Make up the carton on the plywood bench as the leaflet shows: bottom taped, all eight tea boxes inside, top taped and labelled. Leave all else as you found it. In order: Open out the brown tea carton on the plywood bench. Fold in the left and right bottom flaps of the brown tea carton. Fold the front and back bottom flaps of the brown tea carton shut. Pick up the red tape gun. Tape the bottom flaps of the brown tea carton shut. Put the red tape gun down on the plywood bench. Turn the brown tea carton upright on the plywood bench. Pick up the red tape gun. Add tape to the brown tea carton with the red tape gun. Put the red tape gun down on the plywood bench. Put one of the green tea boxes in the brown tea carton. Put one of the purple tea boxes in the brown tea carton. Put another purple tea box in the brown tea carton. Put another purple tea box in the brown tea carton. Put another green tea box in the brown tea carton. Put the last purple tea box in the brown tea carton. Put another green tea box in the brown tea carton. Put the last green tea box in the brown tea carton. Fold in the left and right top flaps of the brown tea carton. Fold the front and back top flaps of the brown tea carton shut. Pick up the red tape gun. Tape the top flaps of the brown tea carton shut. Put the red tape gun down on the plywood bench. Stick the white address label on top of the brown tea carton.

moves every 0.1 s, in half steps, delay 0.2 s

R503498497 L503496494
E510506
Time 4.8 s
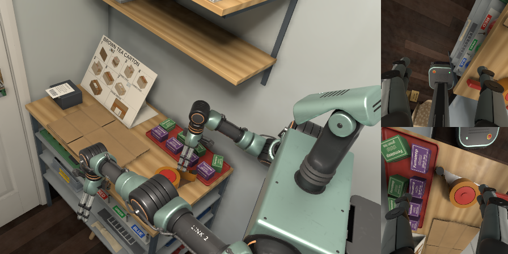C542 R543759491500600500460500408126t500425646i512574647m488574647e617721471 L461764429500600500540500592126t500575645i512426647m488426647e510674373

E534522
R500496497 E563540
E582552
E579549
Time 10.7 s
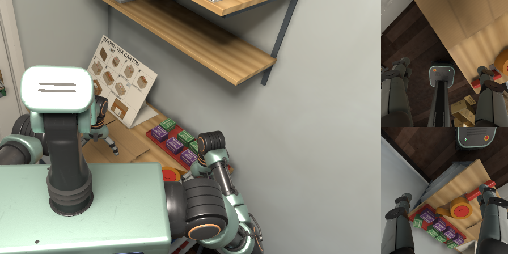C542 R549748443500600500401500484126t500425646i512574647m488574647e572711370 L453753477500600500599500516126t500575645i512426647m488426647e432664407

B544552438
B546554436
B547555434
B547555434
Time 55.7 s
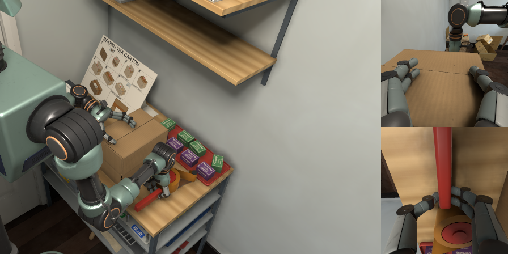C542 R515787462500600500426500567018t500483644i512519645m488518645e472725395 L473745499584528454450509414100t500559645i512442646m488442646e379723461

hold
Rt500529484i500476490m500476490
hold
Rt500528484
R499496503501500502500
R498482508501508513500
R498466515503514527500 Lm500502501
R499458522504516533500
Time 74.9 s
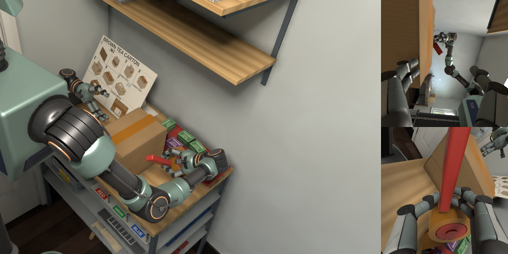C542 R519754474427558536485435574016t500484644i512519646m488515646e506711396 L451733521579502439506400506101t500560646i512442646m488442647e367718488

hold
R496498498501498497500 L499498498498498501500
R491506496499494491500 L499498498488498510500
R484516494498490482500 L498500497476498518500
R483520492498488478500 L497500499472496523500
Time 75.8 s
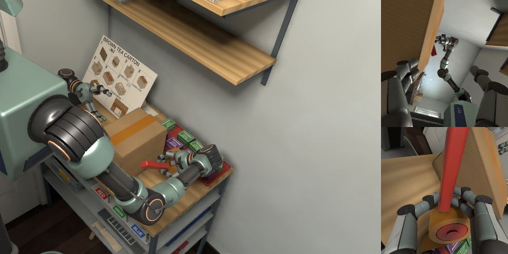C542 R516759472434570529469440574016t500484644i512519646m488515646e502713395 L451734522581504442523406526101t500560646i512442646m488442647e366718486

R486524490498488478500 L506506501476494529500
R490524488497488476500 L504506502476492529500
R490526488498488478500 L504506502476492529500
R490524488498488478500 L504506502477494531500
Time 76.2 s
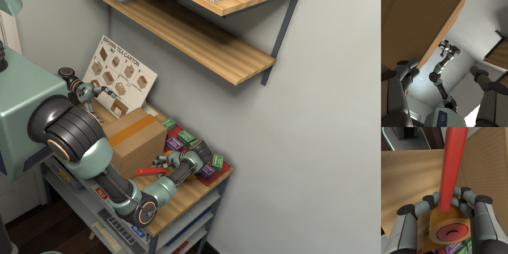C542 R513765470445581522452449571016t500484644i512519646m488515646e497716394 L453736522582510444540420544101t500560646i512442646m488442647e366719486

R491524486496488479500 L506506501479494530500
R494526487497488476500 L506506501476492529500
R494526487498490478500 L504506502476492529500
R496526486498490478500 L504506502476494529500
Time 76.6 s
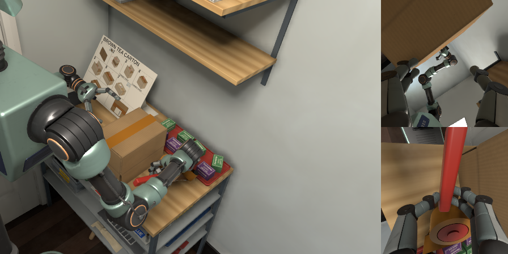C542 R512771468458590515438460567016t500484643i512519646m488516646e491719394 L454738523582519446554439559101t500560646i512442646m488442647e367719486

R497524483496488479500 L506506501476494529500
R498524485496488479500 L506508501476494529500
R498526485498488478500 L504506502479494527500
R500526486498488478500 L501504502487496517500
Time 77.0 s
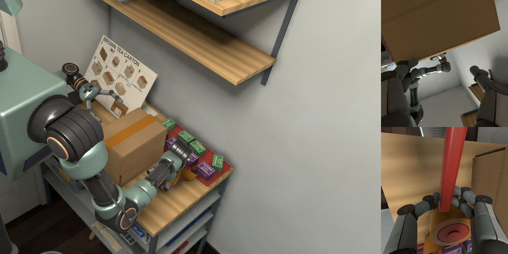C542 R512777465474596510426473562016t500485643i512519646m488516646e483722392 L455740524579527445561465571101t500560646i512442646m488442647e369718487

R502524485498488478500
R502522485496490479500
R499524484496490479500t500521489i500477489m500485494
R499514491t500508497i500492497m500495498
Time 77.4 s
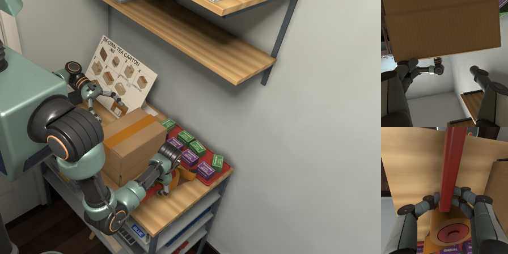C542 R512784462489599506418488556016t500485643i512520646m488516646e476724391 L456741525577532445562481576101t500560646i512442646m488442647e371717488

R500504496500498496500t500499500i500501500m500501500
Rt500499500i500503501m500503501
Rt500498499i500503500m500504500
Rt500497500i500504500m500504500
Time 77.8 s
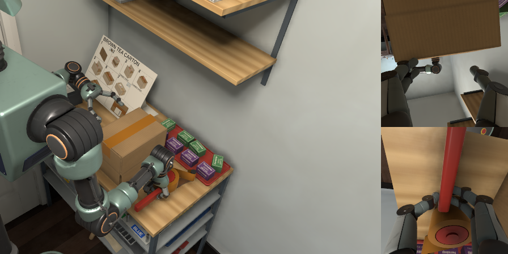C542 R513787460499600504414497552018t500483644i512521646m488516645e471725390 L456741525577532445562480576101t500560646i512442646m488442647e371717488

Rt500494501i500504500m500506501
Rt500494502m500505501
Rt500495501i500501500
Rt500497501i500499500m500502500
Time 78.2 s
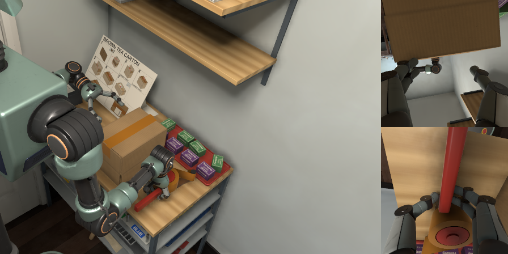C542 R513787460499600504414497552026t500480644i512525647m488521646e471725390 L456741525577532445562480576101t500560646i512442646m488442647e371717488

Ri500499500
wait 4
R501498497
R502498499
hold
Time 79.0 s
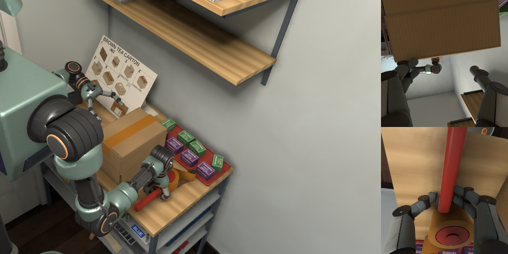C542 R513787460499600504414497552033t500474645i512525647m488525647e471725390 L456741525577532445562480576101t500560646i512442646m488442647e371717488

hold
hold
R501458497504504507500t500491500i500508500m500508500
R505420497510510515500t500483500i500517500m500517500
R511412498516514525500t500476500i500524500m500524500
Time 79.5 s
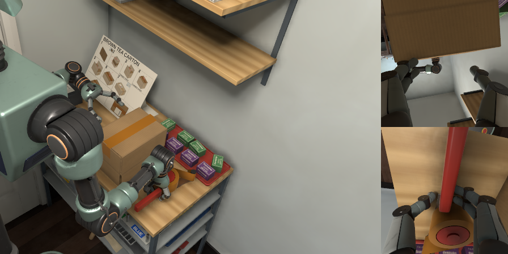C542 R513787460499600504414497552033t500474645i512525647m488525647e471725390 L456741525577532445562480576101t500560646i512442646m488442647e371717488

R513420499519518533500t500480500i500521500m500521500
R513428501518524536500
R511438507515528538500
R507452515509532537500
